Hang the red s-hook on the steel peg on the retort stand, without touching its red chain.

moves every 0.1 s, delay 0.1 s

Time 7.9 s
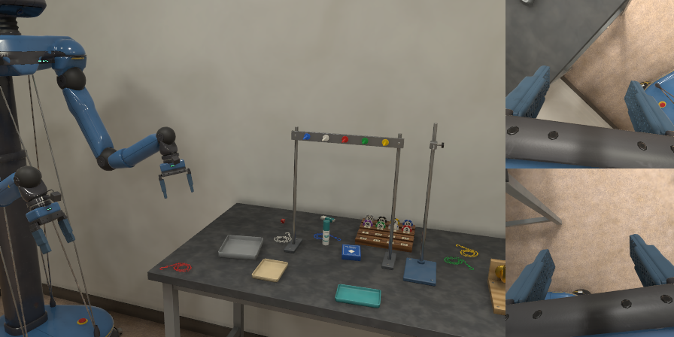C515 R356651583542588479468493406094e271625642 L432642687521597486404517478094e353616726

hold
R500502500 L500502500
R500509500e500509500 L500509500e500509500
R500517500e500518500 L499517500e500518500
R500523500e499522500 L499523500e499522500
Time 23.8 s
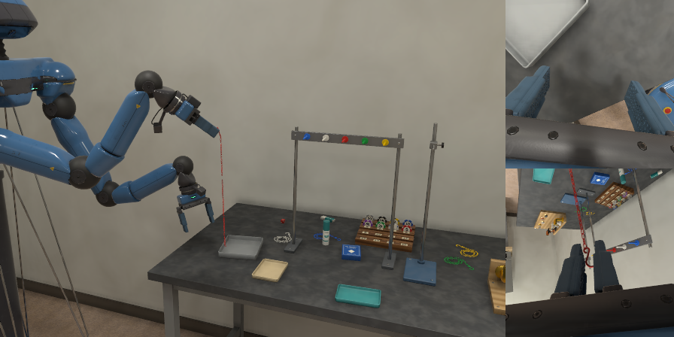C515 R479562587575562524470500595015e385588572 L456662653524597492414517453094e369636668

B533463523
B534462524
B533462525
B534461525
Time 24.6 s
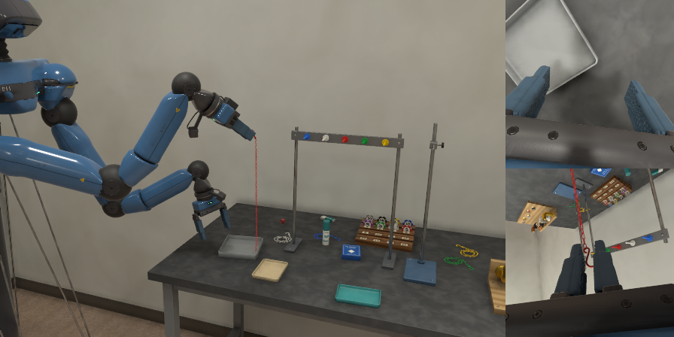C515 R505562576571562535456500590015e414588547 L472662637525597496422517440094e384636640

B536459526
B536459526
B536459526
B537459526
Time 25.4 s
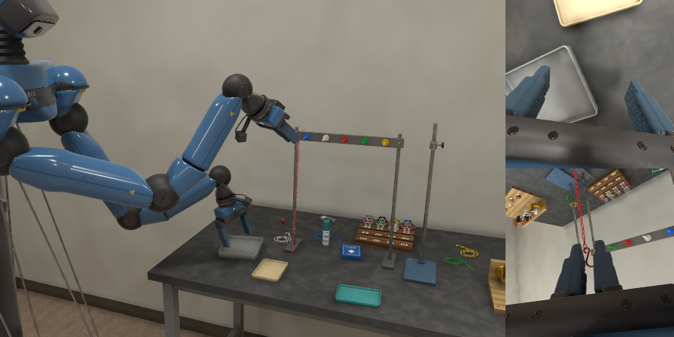C515 R535562568564562546442500582015e450588525 L493662624525597500432517428094e405636612

B536459527
B536458526
B536459526
B536459526
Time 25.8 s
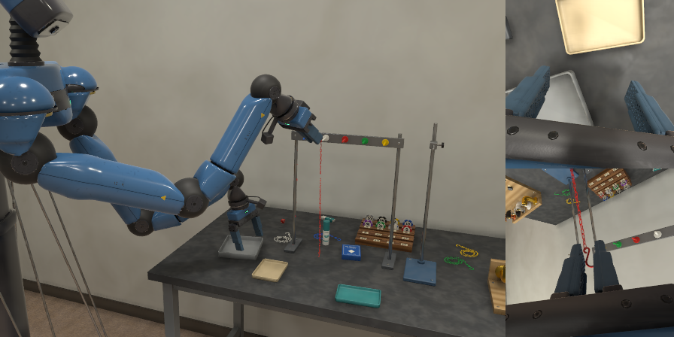C515 R550562566560562551436500577015e469588516 L503662618525597502438517423094e417636600

B536460525
B535460525
B535460525
B534461525
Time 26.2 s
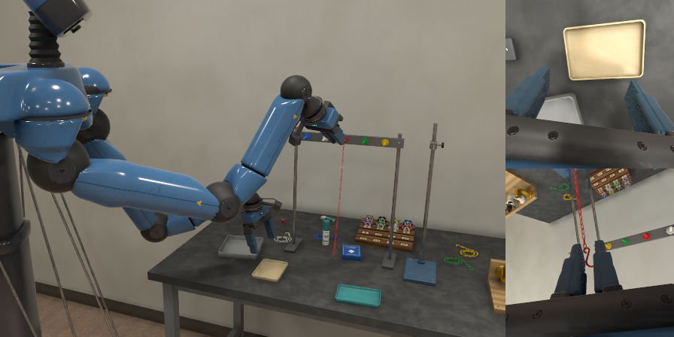C515 R565562565556562555430500571015e488588509 L515662613524597504445517419094e430636588

B534462525
B533462524
B533462523
B533463523
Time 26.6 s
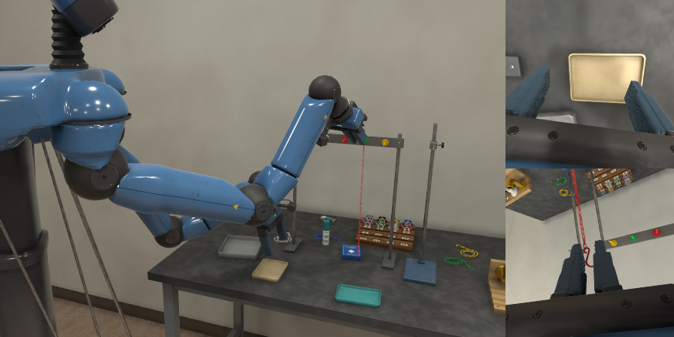C515 R579562566552562559425500566015e507588504 L526662610524597506451517415094e443636579

B532464523
B531464523
B530465522
B529466522
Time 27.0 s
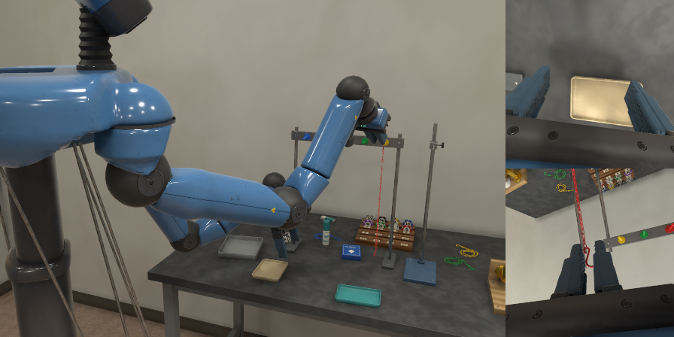C515 R593562567547562563420500560015e525588501 L536662607524597508457517411094e456636570

B529467521
B528468520
B527469519
B526470519
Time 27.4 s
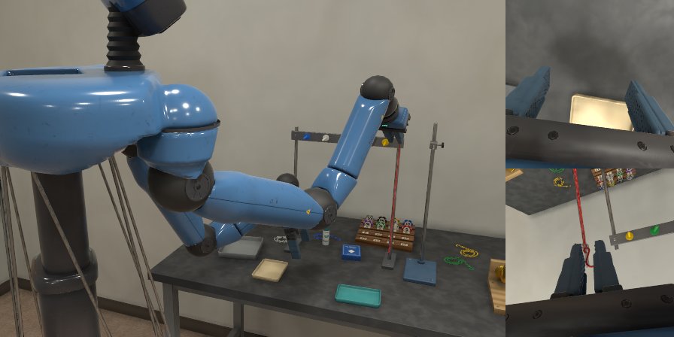C515 R605562569543562566417500555015e541588498 L546662606523597509463517409094e468636563

B525471519
B524472518
B524473517
B523474516
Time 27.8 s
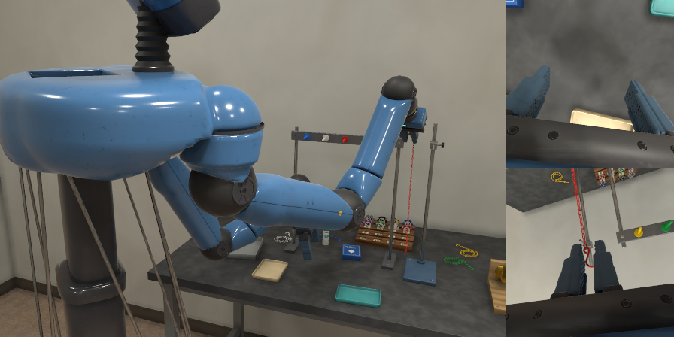C515 R615562572539562568413500550015e556588497 L554662605522597510468517407094e479636558

B521475516
B520476515
B519478514
B518479513
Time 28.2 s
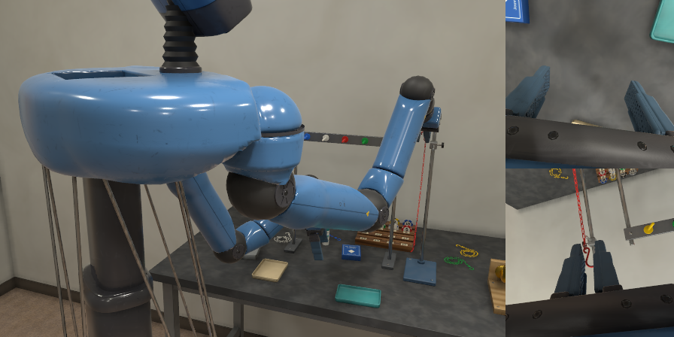C515 R625562574536562570411500546015e569588497 L562662605522597511473517405094e489636554

B517480512
B516481512
B515483511
B514484510
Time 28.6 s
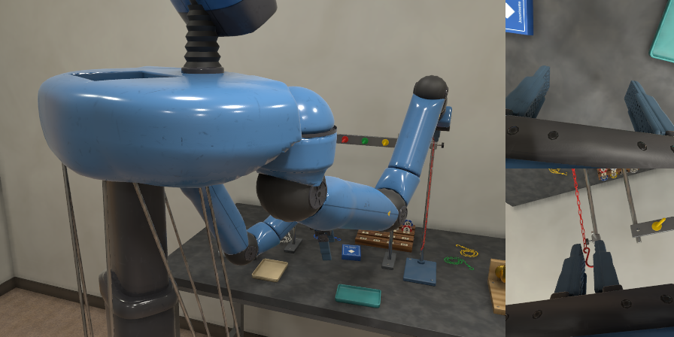C515 R631562576533562571409500542015e579588498 L567662604522597512476517404094e497636551

B512486509
B511487508
B510488507
B509490506
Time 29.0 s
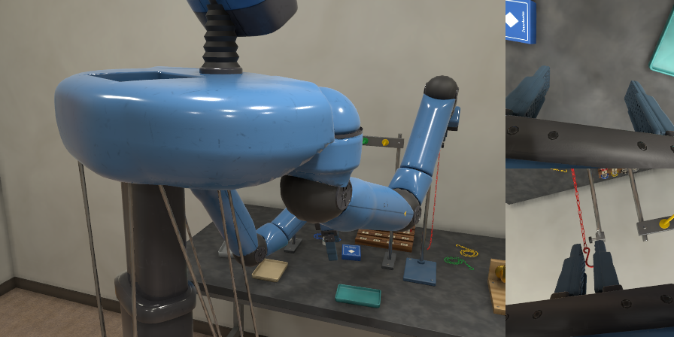C515 R637562578531562572408500540015e586588498 L572662605521597513479517404094e503636549

B507492505
B506493505
B505494504
B504495503
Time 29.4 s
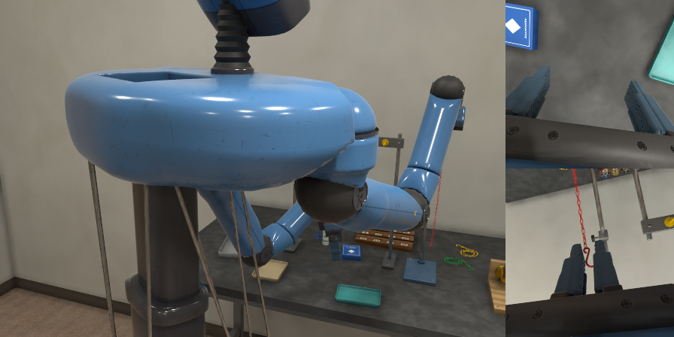C515 R640562580530562573408500538015e590588498 L574662605521597513481517403094e506636548

hold
B501499501
hold
hold
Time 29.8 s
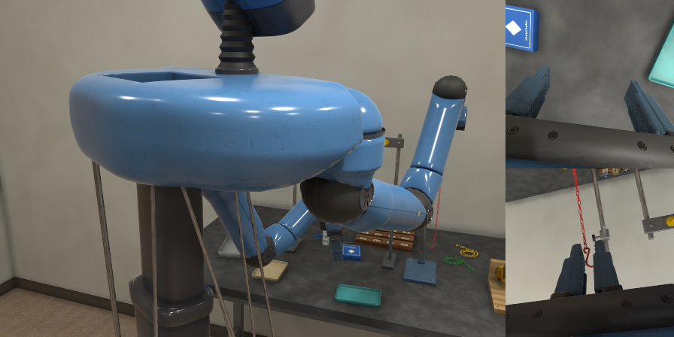C515 R641562580529562573407499538015e592588499 L575662605521597513481517403094e507636548

hold
hold
R498505501
R496511503
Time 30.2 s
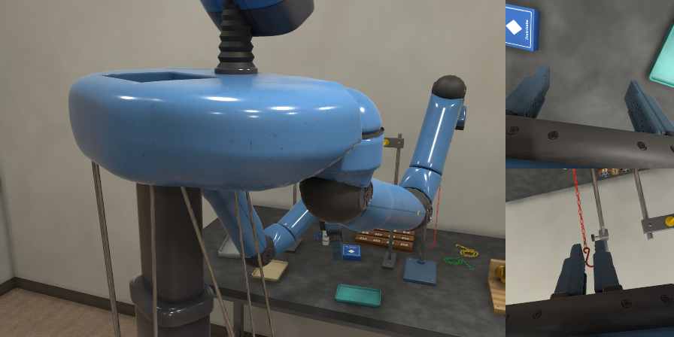C515 R640562580529562573407500538015e592588499 L575662605521597513481517403094e507636548

R494516505
R494518507
R494521510500499500500
R495521512
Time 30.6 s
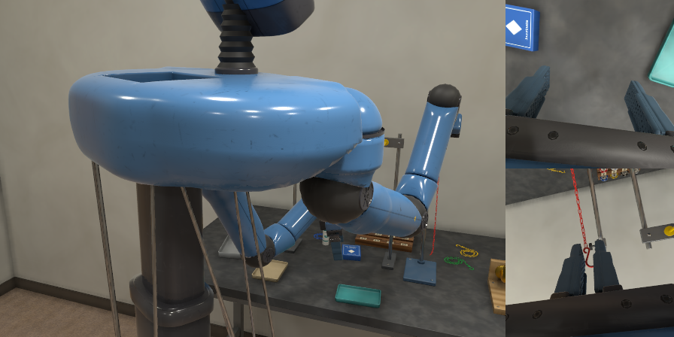C515 R638569582529562573407500538015e589593498 L575662605521597513481517403094e507636548

R497520514
R499516516
R501511516
R503506515
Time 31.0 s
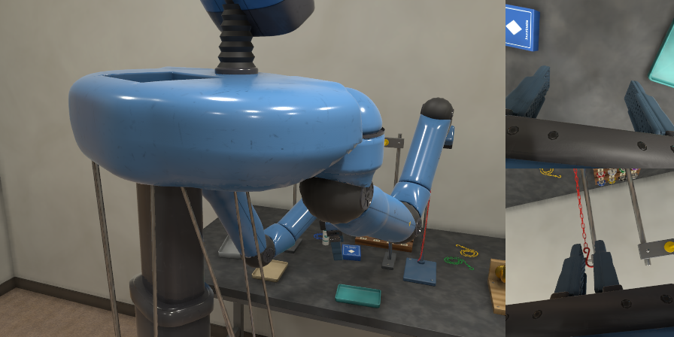C515 R637577589529562573407500537015e586596499 L575662605521597513481517403094e507636548

R503503513
R503501510
R502500505
R500499501
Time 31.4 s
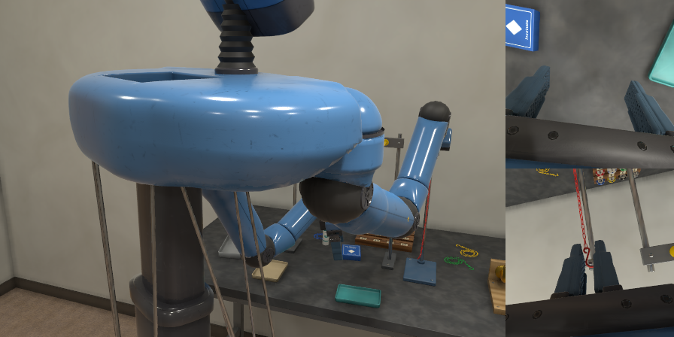C515 R638579595529562573407500537015e586593501 L575662605521597513481517403094e507636548

hold
hold
hold
hold
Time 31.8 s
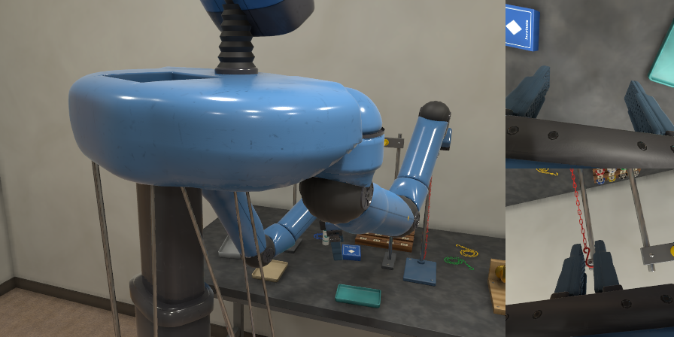C515 R639579595529562573407500537015e586593501 L575662605521597513481517403094e507636548

hold
hold
hold
hold
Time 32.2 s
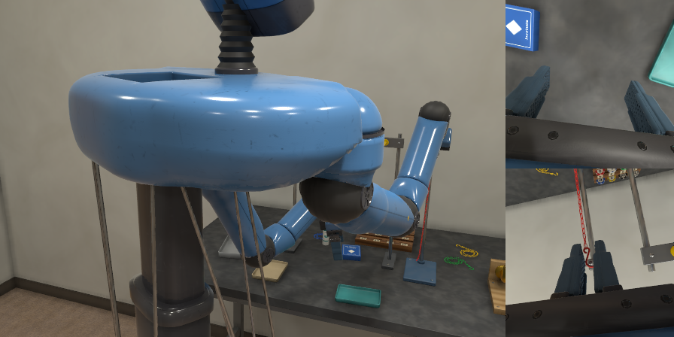C515 R639579595529562573407500537015e586593501 L575662605521597513481517403094e507636548

hold
hold
hold
hold
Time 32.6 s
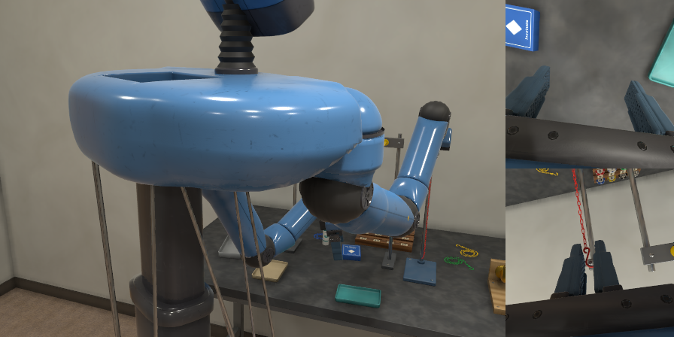C515 R639579595529562573407500537015e586593501 L575662605521597513481517403094e507636548

hold
hold
hold
hold
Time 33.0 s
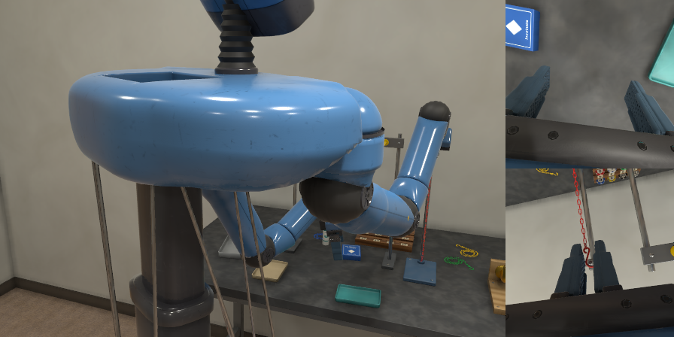C515 R639579595529562573407500537015e586593501 L575662605521597513481517403094e507636548

hold
hold
hold
hold
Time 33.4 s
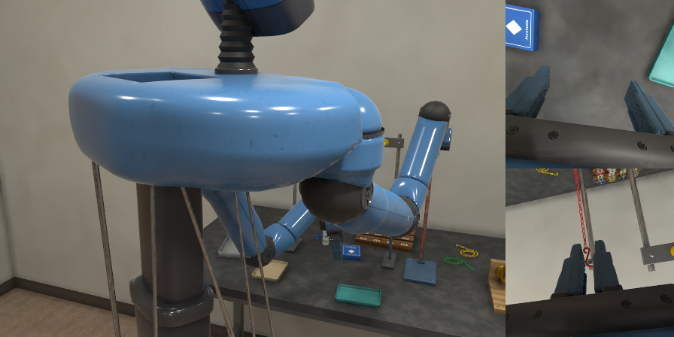C515 R639579595529562573407500537015e586593501 L575662605521597513481517403094e507636548

hold
hold
R502500502
R504500504
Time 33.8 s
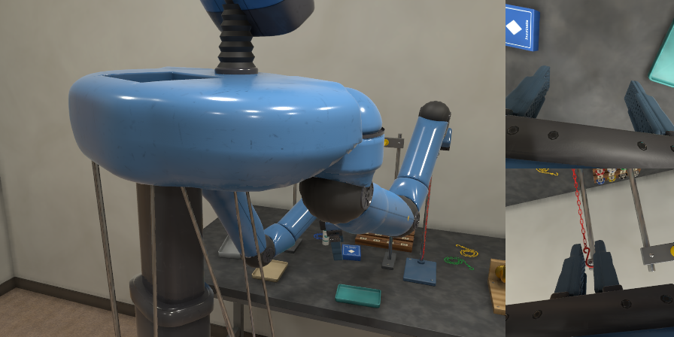C515 R639579595529562573407500537015e586593501 L575662605521597513481517403094e507636548

R505500505
R505499506
R504499509
R504499510
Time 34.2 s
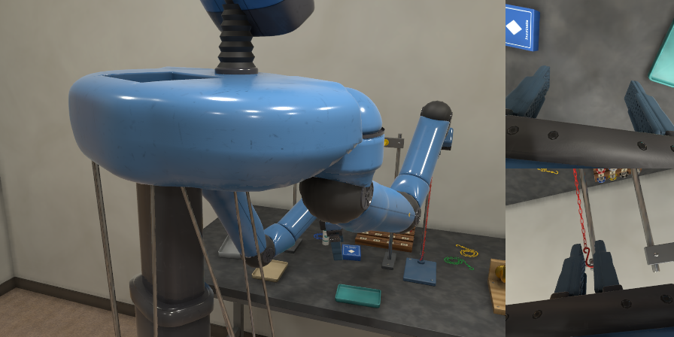C515 R641579597529562573407500537015e587590501 L575662605521597513481517403094e507636548

R504499511
R504500511
R504499511
R504499510
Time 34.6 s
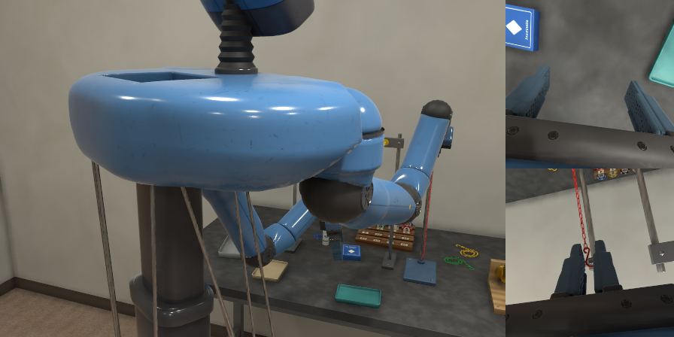C515 R642579602529562573407500537015e587585503 L575662605521597513481517403094e507636548

R504499509
R503500507
R502500505
R502501504
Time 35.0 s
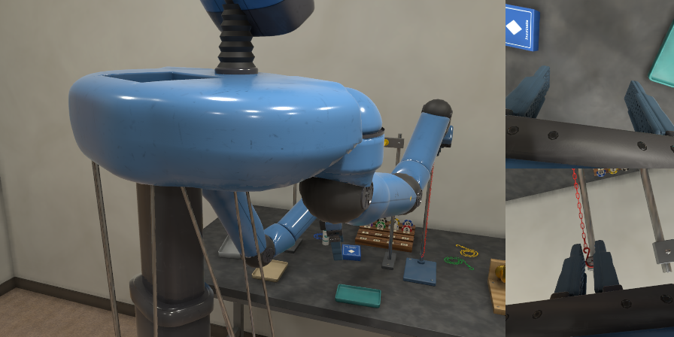C515 R644579606529562573407500537015e588581505 L575662605521597513481517403094e507636548

hold
hold
hold
hold
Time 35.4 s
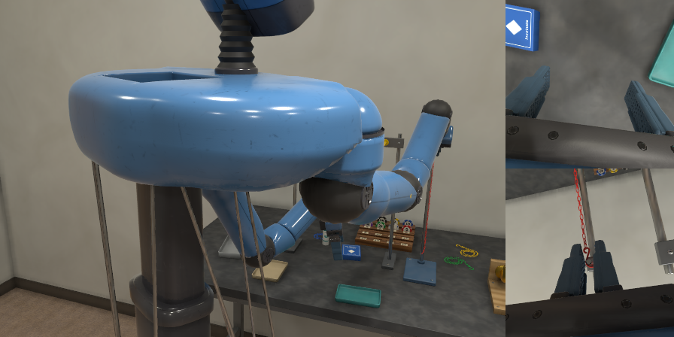C515 R645580607529562573407500537015e588579505 L575662605521597513481517403094e507636548

hold
hold
hold
hold
